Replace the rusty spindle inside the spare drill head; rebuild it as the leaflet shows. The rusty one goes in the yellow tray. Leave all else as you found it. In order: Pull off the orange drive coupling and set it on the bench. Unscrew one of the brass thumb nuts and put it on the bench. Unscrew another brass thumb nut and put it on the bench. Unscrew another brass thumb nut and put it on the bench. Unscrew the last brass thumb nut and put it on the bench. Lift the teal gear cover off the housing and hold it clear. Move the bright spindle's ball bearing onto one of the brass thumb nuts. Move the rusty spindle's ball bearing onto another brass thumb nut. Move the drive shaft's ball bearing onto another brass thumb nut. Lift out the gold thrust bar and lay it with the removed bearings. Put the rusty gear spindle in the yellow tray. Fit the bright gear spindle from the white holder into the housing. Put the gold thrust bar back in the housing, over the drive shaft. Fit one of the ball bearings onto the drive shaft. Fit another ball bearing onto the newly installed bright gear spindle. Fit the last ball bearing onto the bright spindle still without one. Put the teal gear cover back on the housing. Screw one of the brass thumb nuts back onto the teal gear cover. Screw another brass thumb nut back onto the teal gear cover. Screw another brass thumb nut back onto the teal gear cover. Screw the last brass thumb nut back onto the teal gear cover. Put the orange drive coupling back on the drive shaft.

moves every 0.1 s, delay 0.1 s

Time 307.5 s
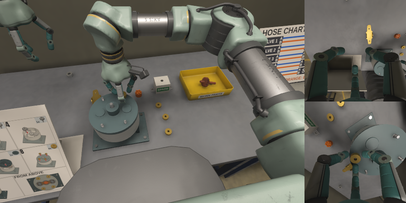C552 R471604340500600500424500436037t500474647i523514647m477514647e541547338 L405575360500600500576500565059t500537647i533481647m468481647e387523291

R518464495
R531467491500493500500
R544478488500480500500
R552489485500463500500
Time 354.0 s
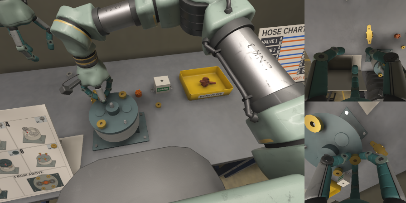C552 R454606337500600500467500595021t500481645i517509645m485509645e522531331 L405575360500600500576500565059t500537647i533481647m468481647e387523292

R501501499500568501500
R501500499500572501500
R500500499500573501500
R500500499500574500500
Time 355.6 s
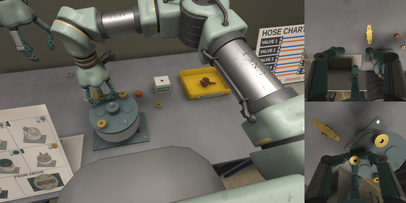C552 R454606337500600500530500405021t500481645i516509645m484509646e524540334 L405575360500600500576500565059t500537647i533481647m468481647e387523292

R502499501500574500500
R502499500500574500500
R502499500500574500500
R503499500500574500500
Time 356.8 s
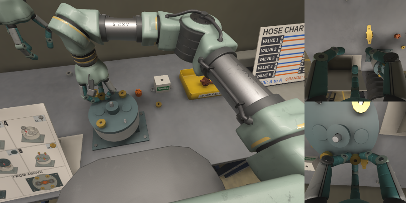C552 R454605337500600500407500538021t500481645i517509645m484508646e524552335 L405574360500600500576500565059t500537647i533481647m468481647e388522292

R502499499500523501500
hold
R501499499500504500500
hold
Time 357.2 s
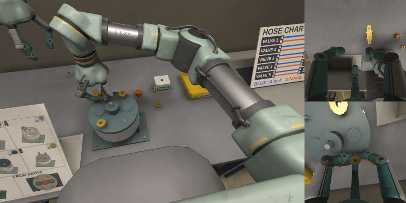C552 R454605337499600500417499555021t500481645i517509645m485508645e523560335 L405574360500600500576500565059t500537647i533481647m468481647e388522292

hold
R501496498500497500500t500510496i488492494m512492494
R501494498500493500500t500503499i496497498m504497498
R501494498500483500500t500499500i501500500m499500500
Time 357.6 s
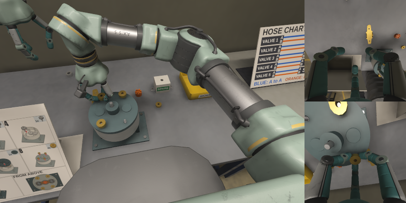C552 R454605337500600500415500553022t500481646i517509646m484509646e523559335 L405574360500600500576500565059t500537647i533481647m468481647e388522291

R501495498500471500500t500498500i502501500m498501500
R502496498500455500500t500498499i503501499m498502499
R502498499500443500500
R502498499500434500500i501500500
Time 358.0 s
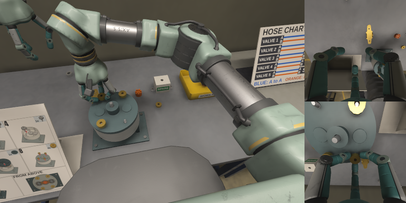C552 R454604337500600500401500515028t500478645i520510645m482510645e523555335 L405574360500600500576500565059t500537647i533481647m468481647e387522292

R501499499500431500500t500499501i501501501m498501501
R501499499500429500500t500498501m498501501
R501499499500429500500i501501501m498501501e500488500
R501498499500429500500i501501501
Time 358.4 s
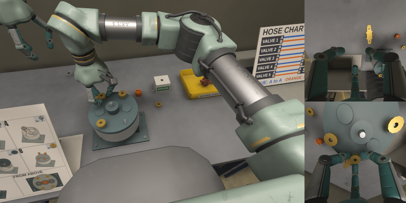C552 R454604336500600500419500441031t500476646i521511646m480511646e524550335 L405574360500600500576500565059t500537647i533481647m468481647e387522292

R501498499500429500500t500499500m499501500
R501499498500428500500m499501500
R501499499501428501500i500501500
R501499499501428501500t500499501
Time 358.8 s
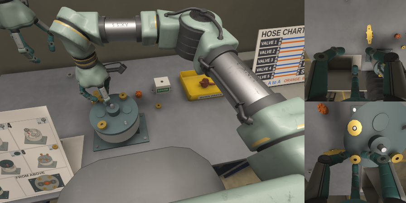C552 R453606336500600500485500401033t500475646i521512647m479512646e524548335 L405577360500600500576500565059t500537647i533481647m468481647e387524292

R502498499500429501500
R502499499500429500500e499492498
R502498499500429500500
R501499498501429500500
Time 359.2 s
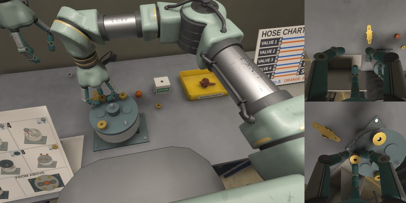C552 R454606336500600500559500420034t500475647i522513647m478512646e524543334 L405576360500600500576500565059t500537647i533481647m468481647e387523292

R501498499501428500500
R501498498501428500500
R501499499500428500500
R501498499500429500500
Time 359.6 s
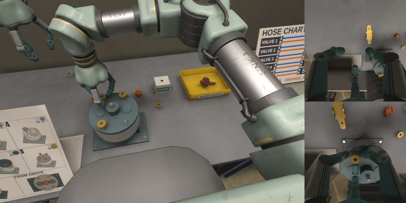C552 R453605336500600500599500486034t500475647i522513647m478512646e524539334 L405575360500600500576500565059t500537647i533481647m468481647e387523292

R501499499500429500500
R501498499500429500500
R502499499500428500500
R502499498500428500500
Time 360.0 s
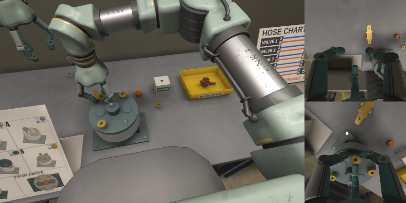C552 R453605336500600500580500560034t500475647i522513647m479512646e523535333 L405575360500600500576500565059t500537647i533481647m468481647e387523292

R501498498500429500500e498496498
R501499498501429500500
R501499499500432500500
R501499499500450500500
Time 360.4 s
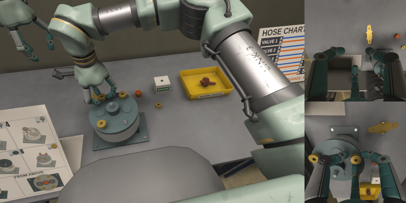C552 R453605336500600500514500599034t500475647i522513647m479512646e523533332 L405575360500600500576500565059t500537647i533481647m468481647e387523292

hold
hold
hold
hold
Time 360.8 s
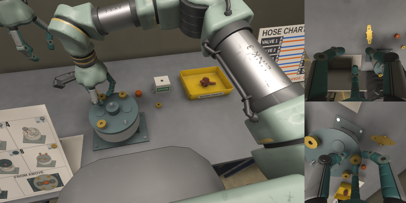C552 R453605336500600500490500599034t500475647i522513647m479512646e523533332 L405575360500600500576500565059t500537647i533481647m468481647e387523292

hold
Rt500506500i496497500m504498501
R502498499500503500500
R502498499500507500500t500506500i495497500m504498500
R502498499500514501500t500502499i498499499m503498499
R501499499500527501500t500507497i491495496m510494495
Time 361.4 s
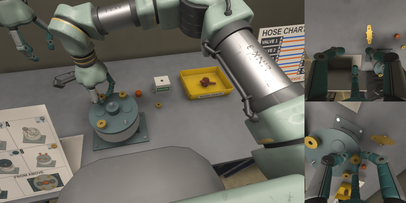C552 R453605336500600500494500600025t500481647i518510647m481511647e523533332 L405575360500600500576500565059t500537647i533481647m468481647e387523292

R501499499500541500500t500512494i485492492m516490491
R501499499500555500500t500510495i486493493m514491492
R501498499500565500500t500512494i484492491m515490491e500509502
R501498499500571500500
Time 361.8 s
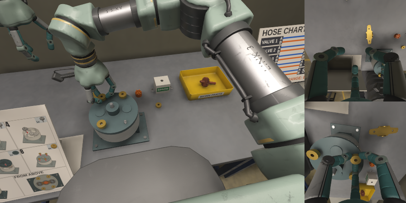C552 R453605336500600500538500592021t500482646i517509646m483510646e523534332 L405575360500600500576500565059t500537647i533481647m468481647e387523292

R502498499500574500500t500513494i482491490m517489490
R502498499500575500500t500515492i480490488m519488488
R502498499500575500500t500517491i477489486m521487487
R502498499500575500500e500514503
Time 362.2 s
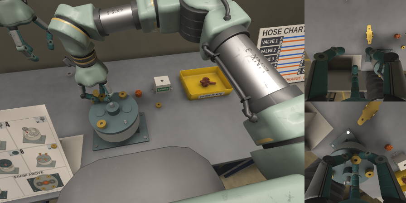C552 R453605336500600500593500536021t500483646i517508646m484510646e524537333 L405575360500600500576500565059t500537647i533481647m468481647e387523291

R502498498500575500500
R502498498500575500500
R502498498500575500500
R502498498500575500500
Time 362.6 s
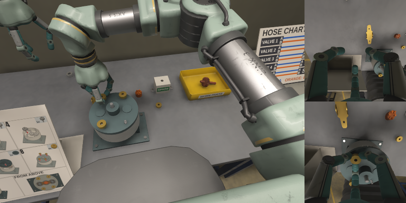C552 R453605336500600500590500456021t500482646i517508646m484509646e524541334 L405575360500600500576500565059t500537647i533481647m468481647e387523291

R502498498500575500500
R502498498500575500500
R502497497500575501500
R502497497500575501500
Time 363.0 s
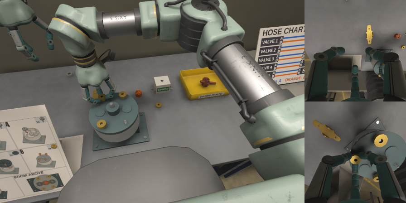C552 R454605337500600500528500404021t500482646i517508646m484509646e524544334 L405575360500600500576500565059t500537647i533481647m468481647e387523291

R501498497499575501500e499518502
R501497497499575500500
R501497497499575500500
R501497497500575500500
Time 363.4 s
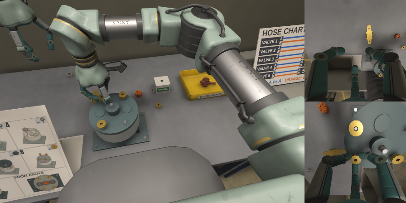C552 R454606336500600500448500414021t500482646i517508646m484509646e524550335 L405576360500600500576500565059t500537647i533481647m468481647e387523291

R500497498500575500500
R500497498500575501500e496521500
R500497498500575501500
R500497498500575501500
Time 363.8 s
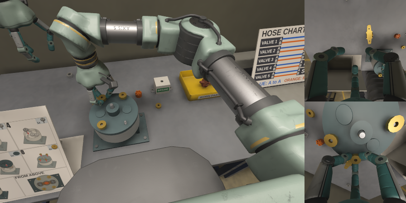C552 R454606336500600500402500480021t500482646i517508646m484509646e524556335 L405576360500600500576500565059t500537647i533481647m468481647e387523291

R500497498500571500500
R500497499500552500500
R500497499
R500497499500512501500
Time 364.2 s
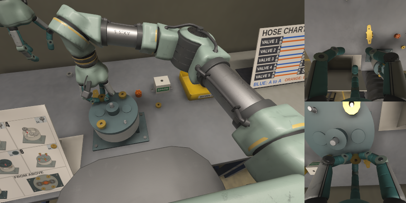C552 R454605336500600500413500549021t500482646i516508646m484509646e523559335 L405575360500600500576500565059t500537647i533481647m468481647e387523291

hold
hold
hold
hold
